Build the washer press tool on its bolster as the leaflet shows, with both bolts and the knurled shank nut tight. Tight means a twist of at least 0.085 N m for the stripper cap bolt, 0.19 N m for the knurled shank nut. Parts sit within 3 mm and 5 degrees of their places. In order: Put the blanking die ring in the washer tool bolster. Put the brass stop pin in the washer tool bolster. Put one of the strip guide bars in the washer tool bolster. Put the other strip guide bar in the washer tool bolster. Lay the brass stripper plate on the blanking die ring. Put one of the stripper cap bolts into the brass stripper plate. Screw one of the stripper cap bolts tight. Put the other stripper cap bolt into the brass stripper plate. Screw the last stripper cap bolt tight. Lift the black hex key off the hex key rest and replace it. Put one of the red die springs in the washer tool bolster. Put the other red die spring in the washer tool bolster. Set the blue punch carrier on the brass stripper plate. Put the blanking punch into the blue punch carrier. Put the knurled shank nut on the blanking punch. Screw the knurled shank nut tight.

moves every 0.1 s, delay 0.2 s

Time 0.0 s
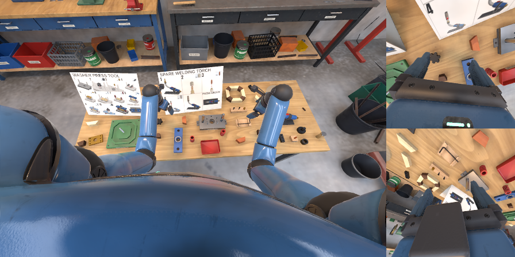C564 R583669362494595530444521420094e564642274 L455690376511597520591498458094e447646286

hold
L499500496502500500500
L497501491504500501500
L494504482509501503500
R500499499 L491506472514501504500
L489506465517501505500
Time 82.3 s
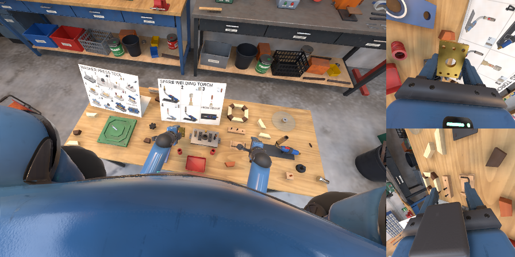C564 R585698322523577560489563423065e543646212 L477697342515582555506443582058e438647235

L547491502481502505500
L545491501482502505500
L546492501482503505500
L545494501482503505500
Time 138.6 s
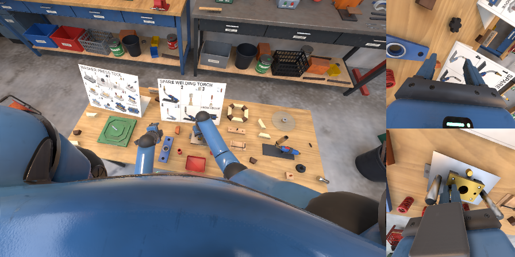C564 R511717343500600500597500523008e540644271 L445698346499577564481437575065e447646229

R498500501501533500500
R500500501501511500500
hold
hold
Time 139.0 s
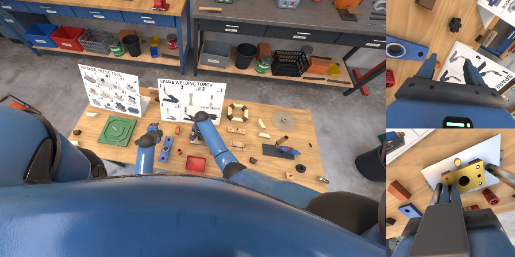C564 R509717343500600500593500462008e540643271 L445698346499577564481437575065e447646229

R501500501500500500514
R501500501500499500506
hold
R501500500500495500500
R500500501500476500500
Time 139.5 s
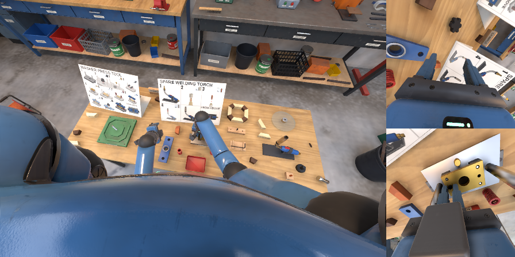C564 R510717343500600500593500462021e540643271 L445698346499577564481437575065e447646229

R502501500500455500500
R503500500500446500500
R503500500500444499500
R503500501500444499500
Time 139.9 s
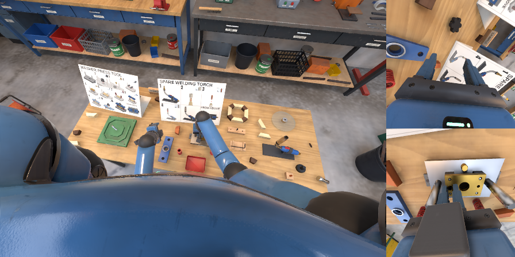C564 R511717343500600500598500519014e541644270 L445698346499577564481437575065e448646229

R503500501500443500500
R503499502500443500500
R502500503500448500500
R501500502500468500500
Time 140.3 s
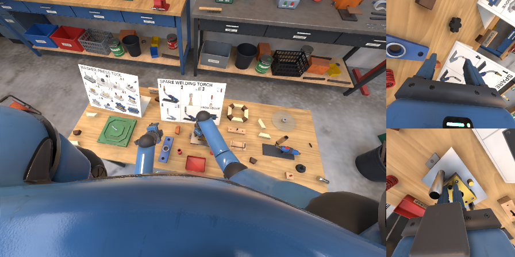C564 R512717344500600500549500587014e540643271 L445698346499577564481437575065e447646229

R500499501500489500500
R500499500
hold
R500500500500500500486
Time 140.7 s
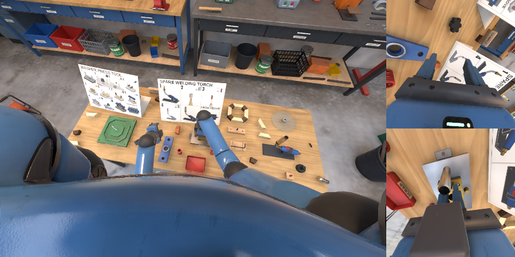C564 R512717345500600500522500598014e541643271 L445698346499577564481437575065e447646229

hold
R500500500500501500500
hold
R500499500501505500500
R499500499500525500500
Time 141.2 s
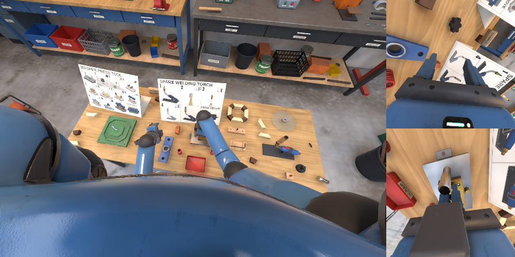C564 R512717344500600500523500597009e540643272 L445698346499577564481437575065e447646229

R499500498500545500500
R498500498500554500500
R498500498500556500500
R497500499500557500500
